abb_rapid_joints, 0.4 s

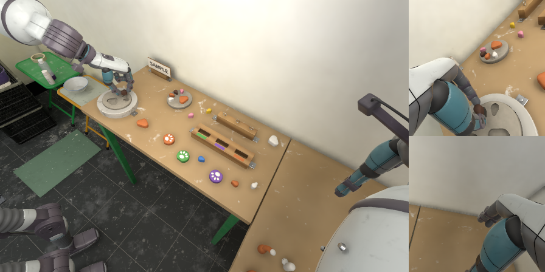R joints 81 46 -47 78 53 -71 21, 894 -395 267, 0 0 -100, 100 1 0, 119, tips 21 -14 152, 30 130 154, 6 130 155. L joints 46 72 -55 130 26 -64 70, 540 314 66, 0 0 -100, -100 -8 0, 9, tips 22 -38 153, 23 -78 155, 9 -55 80. Torso joints 510. Base. Camera 487 -366 610, 35 48 -80, 87 -49 8
T_ROB_R: MoveAbsJ [80.9,46.4,-46.7,78.0,53.4,-71.5,20.5], vmax, fine, tool0;
T_ROB_R: g_MoveTo 119.0;
T_ROB_R: Set_thumb [21.3,-13.6,151.9];
T_ROB_R: Set_index [29.9,129.6,153.6];
T_ROB_R: Set_middle [5.8,130.3,154.5];
T_ROB_L: MoveAbsJ [45.8,72.4,-54.7,129.9,25.8,-64.4,69.9], vmax, fine, tool0;
T_ROB_L: g_MoveTo 8.6;
T_ROB_L: Set_thumb [21.7,-37.6,153.2];
T_ROB_L: Set_index [23.3,-78.0,154.9];
T_ROB_L: Set_middle [8.9,-55.1,79.6];
Set_torso [509.7];
Set_base [0.0,0.0,0.0];

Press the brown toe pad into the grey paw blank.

T_ROB_R: MoveAbsJ [81.1,46.5,-46.6,78.3,53.5,-71.7,20.6], vmax, fine, tool0;
T_ROB_R: Set_thumb [21.2,-13.5,151.9];
T_ROB_L: MoveAbsJ [47.1,72.1,-56.4,129.6,24.9,-64.9,71.4], vmax, fine, tool0;
T_ROB_L: g_MoveTo 0.0;
T_ROB_L: Set_thumb [22.6,-46.3,151.2];
T_ROB_L: Set_index [24.8,-69.5,152.7];
T_ROB_L: Set_middle [8.9,-54.7,79.7];
Set_torso [508.0];
Set_base [0.2,0.0,0.0];
